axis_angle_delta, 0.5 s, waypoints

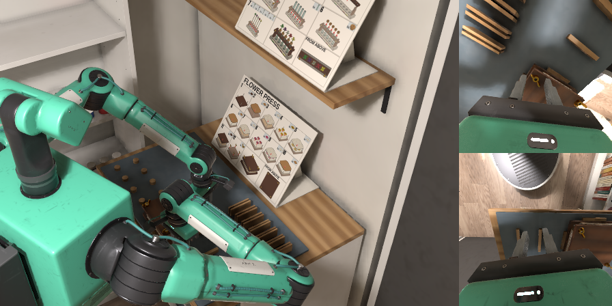R 388 -59 128, 0 1 -100, 17 99 1, 30. L 579 10 87, 0 0 -100, -100 -2 0, 39. Base. Camera -385 -789 1366, 62 45 -64, 59 -81 0

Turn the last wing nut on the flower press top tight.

right position: -0.1 0.0 -0.1; rotation: -0.85 0.52 0.03 0.1
left position: -0.3 -0.1 -0.2; rotation: 0.00 0.00 1.00 68.4
base: 0.0 0.0 0.0
